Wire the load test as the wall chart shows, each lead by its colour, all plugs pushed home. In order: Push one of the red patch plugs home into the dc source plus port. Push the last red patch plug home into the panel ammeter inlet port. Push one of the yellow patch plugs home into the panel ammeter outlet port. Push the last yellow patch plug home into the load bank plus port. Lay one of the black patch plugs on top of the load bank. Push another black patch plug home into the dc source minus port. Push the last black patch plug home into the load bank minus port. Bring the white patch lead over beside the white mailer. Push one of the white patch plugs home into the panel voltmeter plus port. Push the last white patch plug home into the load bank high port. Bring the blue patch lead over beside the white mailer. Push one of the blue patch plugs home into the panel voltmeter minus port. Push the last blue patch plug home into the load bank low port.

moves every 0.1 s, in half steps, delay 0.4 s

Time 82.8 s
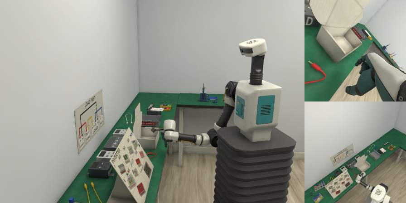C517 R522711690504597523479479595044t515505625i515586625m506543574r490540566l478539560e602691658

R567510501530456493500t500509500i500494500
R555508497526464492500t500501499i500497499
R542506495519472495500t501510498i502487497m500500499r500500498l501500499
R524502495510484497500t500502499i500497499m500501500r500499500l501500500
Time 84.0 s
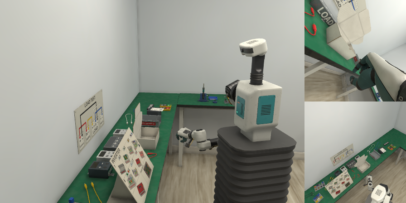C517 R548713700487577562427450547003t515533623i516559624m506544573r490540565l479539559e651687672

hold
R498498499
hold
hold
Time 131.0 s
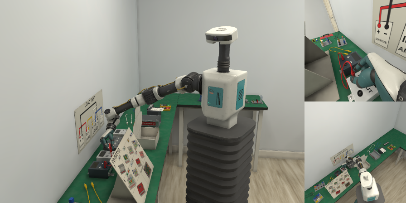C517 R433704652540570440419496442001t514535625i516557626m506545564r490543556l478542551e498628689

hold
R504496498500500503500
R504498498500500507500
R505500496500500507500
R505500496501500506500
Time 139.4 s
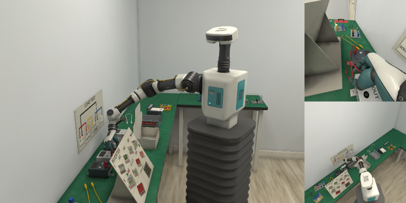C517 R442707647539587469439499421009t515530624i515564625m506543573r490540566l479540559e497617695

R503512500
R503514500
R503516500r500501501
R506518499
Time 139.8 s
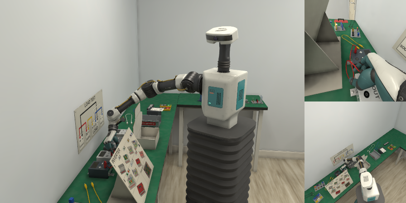C517 R442708647539587469439499421009t515530624i515564625m506543574r490540566l479540559e498618694

R506518499m500501503
R504518498r500500502
R506522499
R506524499
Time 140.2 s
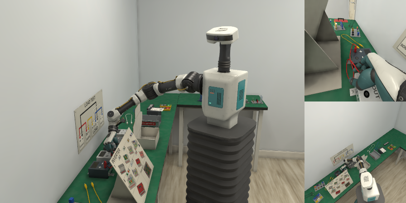C517 R441710647538587470439499421009t515530624i515564625m506543574r490540565l479540559e498621694

R506526499m499501504
R507526498r500499503
R507526498m499502505
R507530498
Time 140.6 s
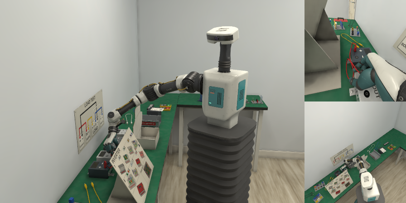C517 R441711647537588470439498421009t515530624i515564625m506543573r490541565l479540559e499624693

R497498498501500498500r500500505
Rm500503506
R498500496498500496500m500504505
hold
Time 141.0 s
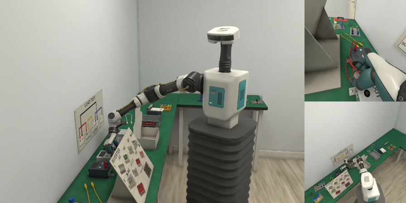C517 R441713647536588470439498421008t515530624i515563625m506542573r490540564l479540559e500626693

hold
hold
R494480501
R489458504r499501502
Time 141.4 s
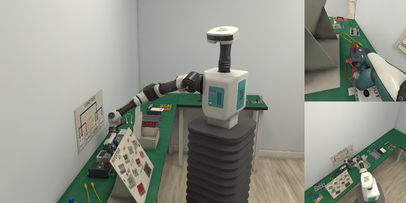C517 R441712647535589470439497421009t515529624i515564625m506542575r490539566l479540559e499624694

R479440511m500503502
R470436520r499500500
R476442522m500500498r500500498
R485454516500500500500m500498497
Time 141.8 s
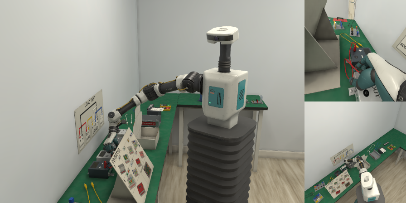C517 R441710647536588470439498421009t515529624i515564626m506544577r490540568l479540559e499623694

R495470509
hold
Rm500499499
hold
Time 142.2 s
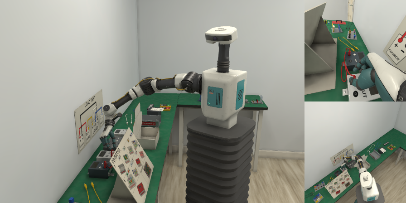C517 R435700651537588470439498421010t515529624i515564625m506546577r490540568l479540559e495613693

Rr500500499
hold
hold
R506496499
hold
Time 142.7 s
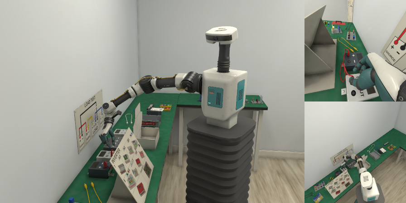C517 R434698652537588470439498421009t515529624i515564625m506544575r490540567l479540559e494610693

hold
hold
Rt500499500i500502500
Rt499491502i499512502
Rt499476502i499528502
Rt500465499i500534499
Rt501468497i501528496
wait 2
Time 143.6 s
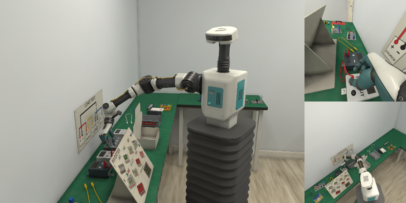C517 R434698652537588470439498421018t515524626i515571627m506544574r490540566l479540559e494610693

hold
hold
R495468486502498501500t500515501i500489501
R486448472503498502500t500517500
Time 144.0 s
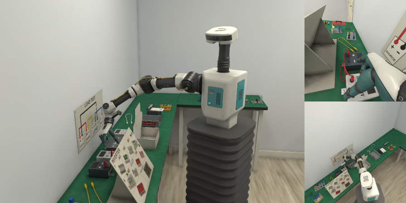C517 R434698652537588470439498421070t515489623i515604624m506544574r490540566l479540559e494610693

R491458455505500506500t500514497i500488499
R506488449508502509500t500510491i500487489
R512502464507502508500t500511484i500486483
Rt500510486i501489485
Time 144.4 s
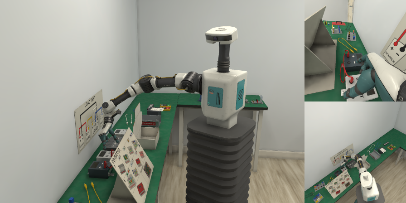C517 R433695651536588470440498420059t516496624i515598625m506544574r490540566l479540559e493609693

Rt500511491i501490493
Rt501510497i502490498
Rt501511499i501492500
Rt500501499i500499499m500500499
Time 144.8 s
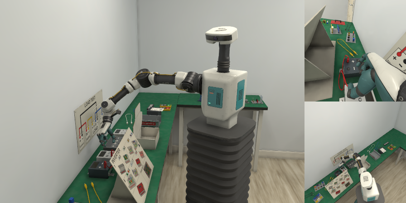C517 R432693643532591474439499421033t516513612i515579612m506544574r490540566l479540559e489599689

Rt500498500i500496500m500499500
R507492498t500499500i500498499m500499500
Rt500501499i501493498m500500498r500500498l500500499
R506492499t501504500i500498500m500501500r501500500l500499501
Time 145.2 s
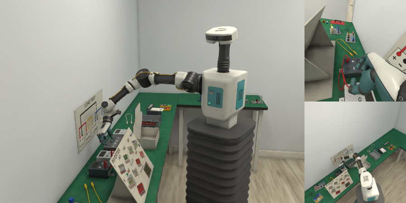C517 R432693643532591474439499421017t517524607i517569608m506544574r490540566l479540559e489599689

Rt500501500i500500501r501500500
Rt501505499i501497499m500500499r500500499l500500499
Rt500501500i500499500m500500501r499500500l500501500
Rt500502501i499501501 B501501500
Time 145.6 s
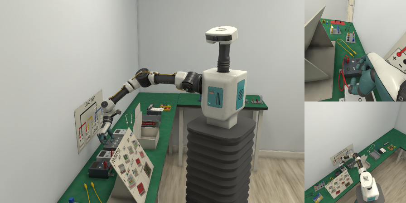C517 R432693643532591474439499421014t517525606i518564606m506543573r490540565l479540559e489598688

Rt500500501i499502501r500500501l500500501 B506503500
B513505500
B520508501
B526511502
B532514502
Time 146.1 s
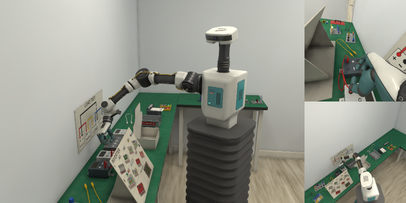C517 R432693643532591474439499421011t517528606i518564607m506543574r490540565l478540559e489598688

B537516502
B541518502
B545519502
B548520502
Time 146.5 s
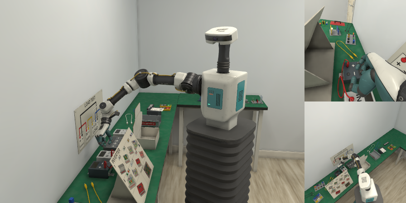C517 R430692635532591474439498421011t517528606i518565608m506544574r490540566l478539560e486598680

B549521502
B551522503
B552522503
B551522503
